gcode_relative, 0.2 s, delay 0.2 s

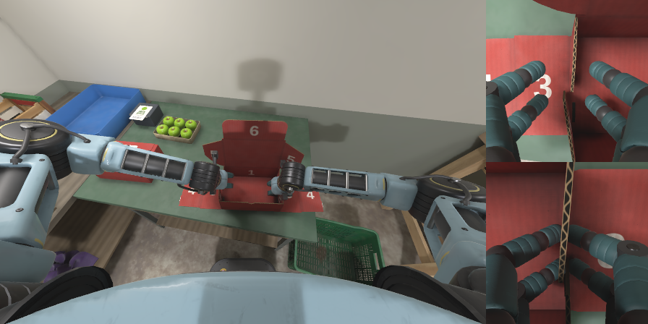R 413 -146 19, 25 -1 -97, -4 -100 0, 0, tips 19 -9 128, 19 5 126, -19 8 127, -19 -7 127. L 425 90 84, 44 -3 -90, -5 -100 1, 38, tips 19 28 131, 19 -27 131, -19 -27 131, -19 27 131. Base. Head 0 55. Camera 123 0 639, 57 0 -82, 0 -100 0

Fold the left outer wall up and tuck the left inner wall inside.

T2 G91 G1 X-3.3 Y7.2 Z5.2 A-2.1 B2.8 C7.1 S51.6
T2 M100 (thumb) 0.0 2.4 0.0
T2 M100 (index) 0.0 -2.7 0.0
T2 M100 (middle) 0.0 -2.8 0.0
T2 M100 (ring) 0.0 2.1 0.0
